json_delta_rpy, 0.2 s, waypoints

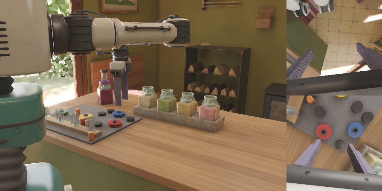R 387 -444 109, 0 -1 -100, 83 -56 1, 78. L 316 197 289, 0 0 -100, 0 100 0, 128. Base. Camera -701 -144 439, 91 -33 -27, -34 -94 0

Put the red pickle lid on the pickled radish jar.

{"right": {"position": {"x": -17.1, "y": 27.2, "z": -32.6}, "rotation": {"roll": 0.5, "pitch": 0.2, "yaw": 1.9}}, "left": {"position": {"x": 0.2, "y": 0.0, "z": 0.0}}}
